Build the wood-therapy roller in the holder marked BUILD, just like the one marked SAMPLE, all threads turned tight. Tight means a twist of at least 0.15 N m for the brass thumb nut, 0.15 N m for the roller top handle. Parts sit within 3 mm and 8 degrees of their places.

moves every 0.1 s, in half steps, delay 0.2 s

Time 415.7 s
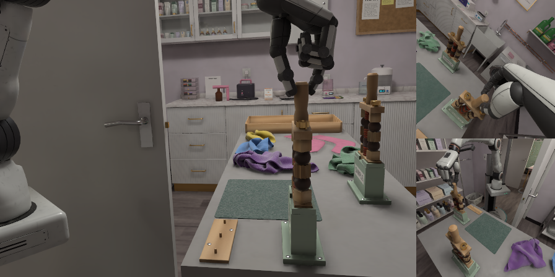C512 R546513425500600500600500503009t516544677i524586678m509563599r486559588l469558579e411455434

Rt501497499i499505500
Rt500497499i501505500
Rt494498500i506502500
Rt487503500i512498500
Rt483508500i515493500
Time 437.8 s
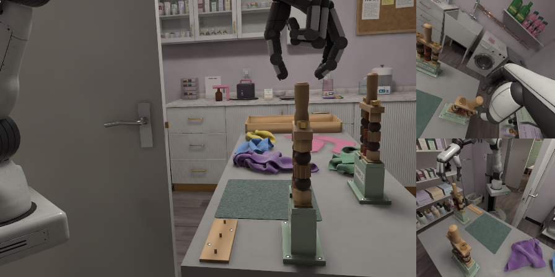C512 R544501425501600501594499466050t521531677i534602678m509602678r486557593l470556585e408454438

R402488501
R406492501
R422494500
R438496499
R458496500
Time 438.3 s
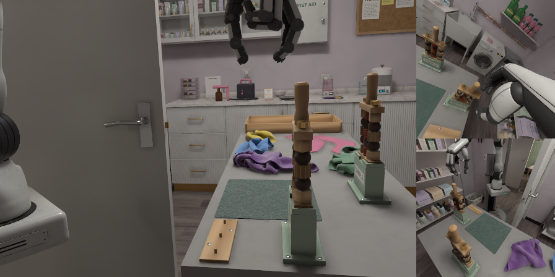C512 R522496425502600501594498466050t521531677i534602678m509602678r486557594l470556585e384448439

R474498501
R488500501
hold
hold
hold
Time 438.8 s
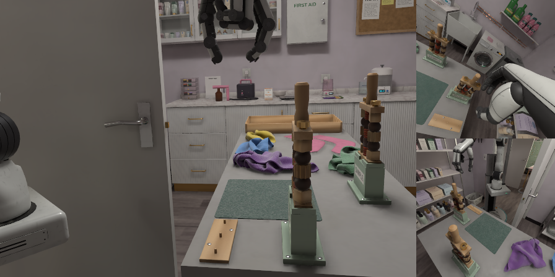C512 R514495426501600501594499466050t521531677i534602678m509602678r486557594l470556585e378447439

hold
hold
R500500500
hold
hold
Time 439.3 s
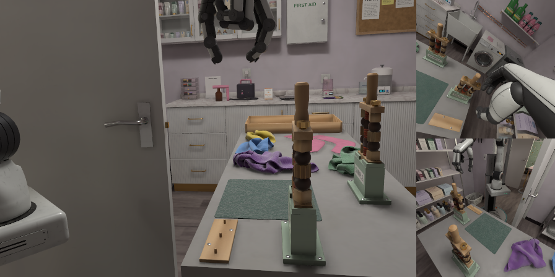C512 R514495426501600501594500466050t521531677i534602678m509602678r486557594l470556585e379447439

hold
hold
hold
hold
hold
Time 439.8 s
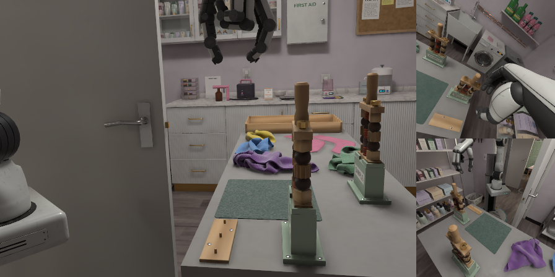C512 R514495426501600501594500466050t521531677i534602678m509602678r486557594l470556585e379447439

done
